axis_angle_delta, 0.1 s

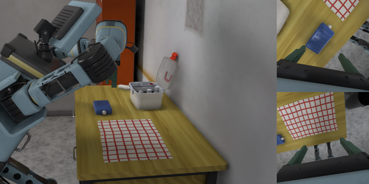R 422 -92 301, 0 0 -100, 0 -100 0, 110. L 393 410 156, 1 -18 -98, -88 -47 7, 110. Base. Camera 286 -1403 653, 18 94 -29, 98 -17 3

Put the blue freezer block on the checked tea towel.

right position: 0.0 0.0 0.0
left position: 0.8 -1.0 -0.4; rotation: 0.30 -0.08 -0.95 9.0
base: 0.0 0.0 0.0
